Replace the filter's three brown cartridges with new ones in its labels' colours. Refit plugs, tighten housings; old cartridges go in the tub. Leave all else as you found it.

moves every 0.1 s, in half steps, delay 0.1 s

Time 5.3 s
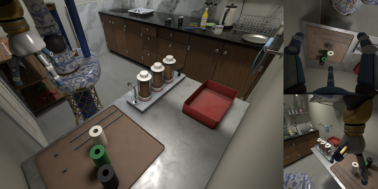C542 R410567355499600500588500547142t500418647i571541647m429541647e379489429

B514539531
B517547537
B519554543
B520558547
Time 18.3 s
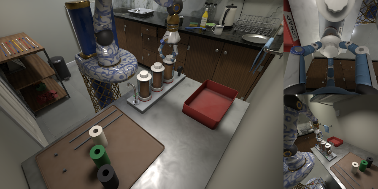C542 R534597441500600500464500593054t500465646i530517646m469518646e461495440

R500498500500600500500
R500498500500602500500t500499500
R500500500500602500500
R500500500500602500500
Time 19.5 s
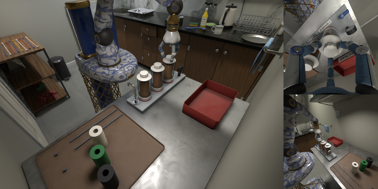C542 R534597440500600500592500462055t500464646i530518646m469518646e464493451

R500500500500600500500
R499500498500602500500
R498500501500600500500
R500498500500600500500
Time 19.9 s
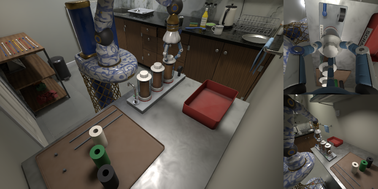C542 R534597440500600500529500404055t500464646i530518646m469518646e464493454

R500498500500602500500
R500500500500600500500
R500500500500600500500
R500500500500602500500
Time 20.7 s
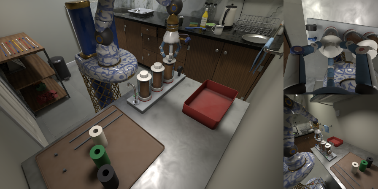C542 R534597441500600500408500460055t500464646i530518646m469518646e465493458

R500500500500560500500
hold
hold
hold
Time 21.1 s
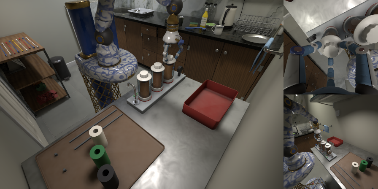C542 R534597441500600500401500514055t500464646i530518646m469518646e465493459

R500500500500496500500t500505500i496497500m505498500
R500500500500492500500t500510500i491495500m509495500
R500500500500474500500t500511500i490494500m510494500
R500498500500454500500t500503500i499499500m501499500
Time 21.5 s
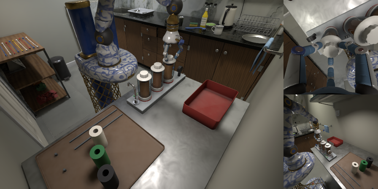C542 R534597441500600500401500511048t500468646i527516646m472516646e465493459

R500498500500428500500t500507497i490494496m510494496
R500500500500408500500t500518492i477486487m525487487
R499500498499400498500t500529485i465479476m536480476
R499498498499398498500t500528485i465479475m536481475
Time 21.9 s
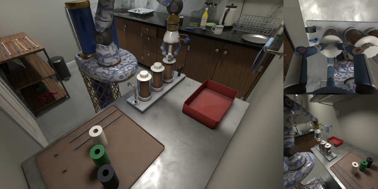C542 R534597441500600500408500461036t500475645i522513646m477512646e465493457

R499498498500398500500
R500498500500398500500
R500498500499398498500i467479476
R499498498499398498500m536483475
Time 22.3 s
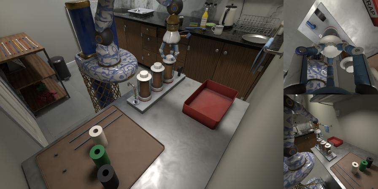C542 R534597441500600500463500407034t500475645i521513645m477511645e465493456

R499498498500398500500
R499498498500398500500
R499498498499396498500
R499498498499398498500
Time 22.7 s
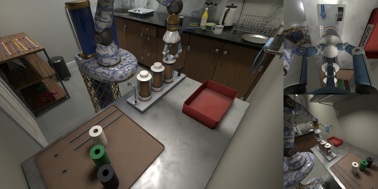C542 R534597441500600500539500408034t500475645i521513645m478511645e464493454

R500498500500398500500
R500498500500398500500
R500498500499398498500
R500498500499398498500
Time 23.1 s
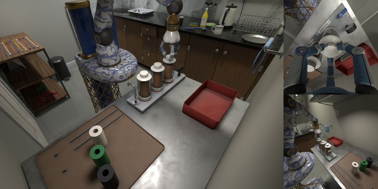C542 R533597441500600500593500463034t500476645i522513645m478511645e463493452

R499498498500398500500
R499498498500396500500
R500498500500398500500
R500498500500398500500
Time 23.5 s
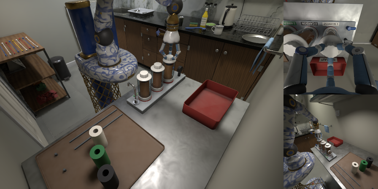C542 R533597441500600500592500540034t500476645i522513645m478512645e463493450

R500498500499398498500
R500498500499398498500
R499498498500398500500e495504479
R499498498500398500500
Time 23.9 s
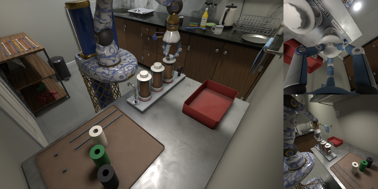C542 R534596441500600500546500589034t500476645i522513645m478512645e462494447

R497498500500398500500
R498500501500398500500
R497500500500398500500
R497498500500396500500
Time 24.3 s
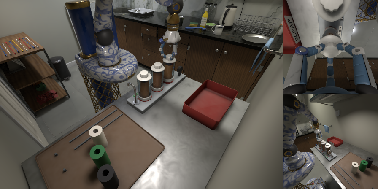C542 R534596441500600500471500596034t500476645i521513645m478511645e462495443

R497500500500396500500
R497500500500398500500
R497500500500398500500e494512460
R496500498500404500500i466479475m536484476e493524437
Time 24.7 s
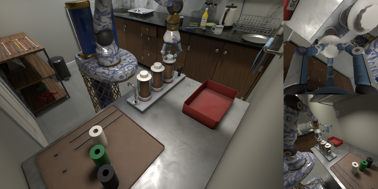C542 R534596441500600500408500538034t500476645i521513645m478511645e461496437

R496500498500440500500
hold
hold
hold
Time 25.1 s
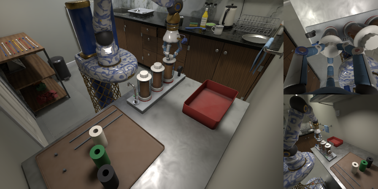C542 R534596441500600499400500493034t500476645i522513645m478512645e460499429

R496498498t500514494i481488490m520491490e499506488
Rt500501500i499500500m501500500e499508484
R498498497500506500500t500499500i501500500m499500500
R499498498501516502500t500499500i501501500m499501500e500504493
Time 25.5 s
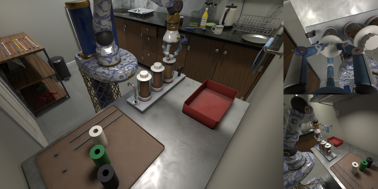C542 R534596441500600500400500493035t500474645i522513646m477512646e460500427

R499500498501532502500t500499500i501501500
R499502498500548500500t500499500i502502500m499501500
R498502501500572500500t500493500i506504500m495504500
R498500501500592500500t500491500i507504500m493504500
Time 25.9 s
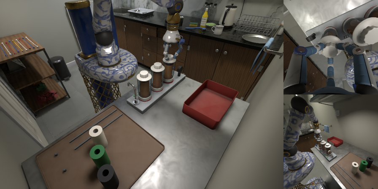C542 R534596440500600500401500510040t500472646i523514646m475514646e460500428

R500500500500600500500m495504500
R500500500500602500500t500498501i503501501
R501498502500602500500
R500498500500602500500
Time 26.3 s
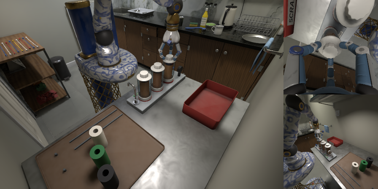C542 R533596440500600500437500578055t500463646i530517646m469518646e461496436

R500500500500600500500
R500500500500600500500
R500498500500602500500
R500498500500602500500
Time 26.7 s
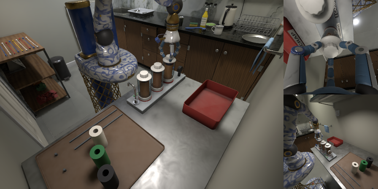C542 R533596440500600500500500600055t500465647i531517647m469518646e461494442

R500500500501602502500
R500500500501600502500
R500500500500600500500
R500500500500602500500
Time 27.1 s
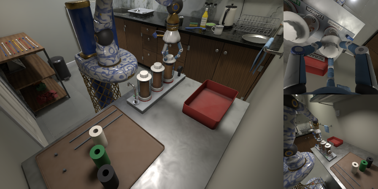C542 R533596440500600500577500563055t500465647i530517647m469518646e462494447

R500498500500602500500
R500498500500602500500
R500500500500602500500
R500500500500600500500
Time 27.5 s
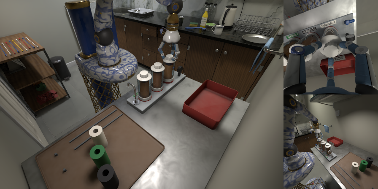C542 R533596440500600500600500490055t500465647i530517647m469518646e463493450

R500500500500600500500
R500500500502602499500
R500500500502602499500
R500498500500602500500
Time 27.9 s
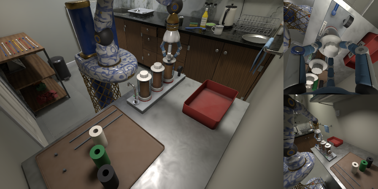C542 R533596440500600500571500430055t500465647i530517647m469518646e463493452

R500498500501602502500
R500500500501600502500
R500500500500602500500
R500500500500602500500
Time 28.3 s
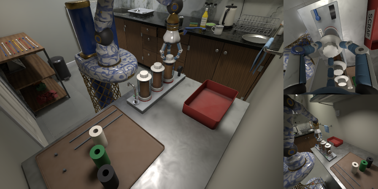C542 R534596440500600500501500400055t500465647i530517647m469518646e464493454

R498500501500602500500
R500500500500602500500
R500498500500602500500
R500498500501600502500
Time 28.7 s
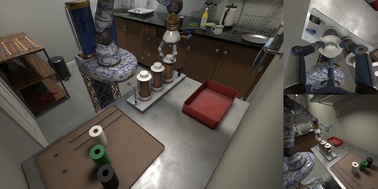C542 R533596440500600500431500428055t500465647i530517647m469518646e464492456

R500500500501596502500
R500500500500590500500
R500500500500562500500
R500498500500524500500
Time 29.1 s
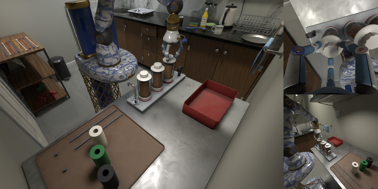C542 R534596440500600500400500503055t500465647i530517647m469518646e465492458

R500500500500504500500
hold
hold
hold
R500500500500496500500t500504500i496498500m503498501
